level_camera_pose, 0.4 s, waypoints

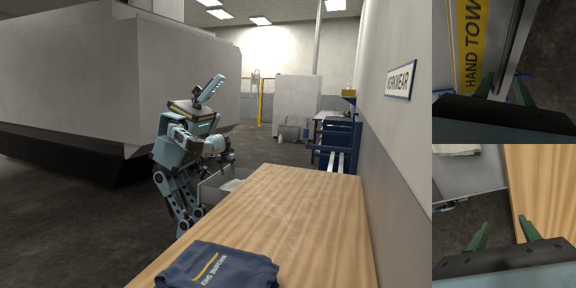R 91 550 1717, 18 98 -8, 90 -19 -38, 62. L -15 766 2204, 82 48 -33, -44 88 19, 46. Base. Camera 1449, 0 20 98, 100 -2 0
R523638679518598492590481462062 L496692801582548467456588519046 B500500500

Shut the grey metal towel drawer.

L497692800
